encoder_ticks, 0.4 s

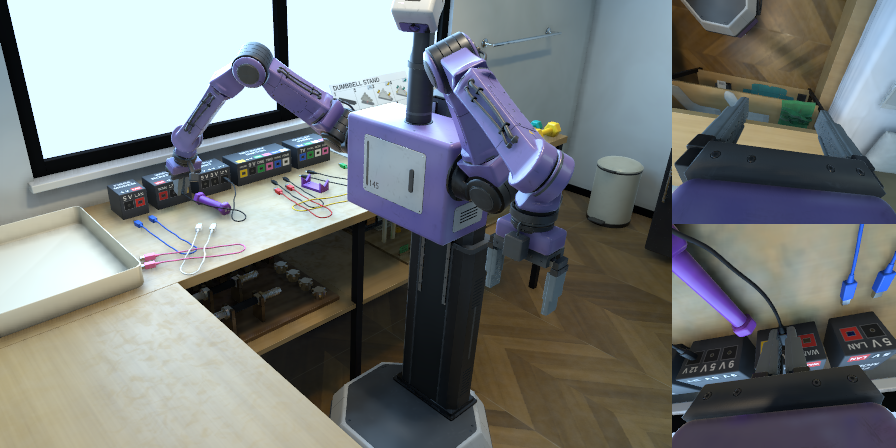R joints 138 23 -49 97 12 -23 43, 348 -695 76, 0 -42 -91, 100 0 0, 11. L joints 159 -15 -59 114 52 -82 -43, 329 486 277, 0 0 -100, 0 100 0, 94. Torso joints 683. Base. Camera 1080 901 801, -58 -68 -45, -76 65 0
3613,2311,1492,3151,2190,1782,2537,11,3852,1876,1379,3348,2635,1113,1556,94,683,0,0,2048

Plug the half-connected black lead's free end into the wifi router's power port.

3582,2353,1502,3102,2191,1776,2535,0,3852,1876,1378,3348,2634,1113,1556,94,683,0,0,2048
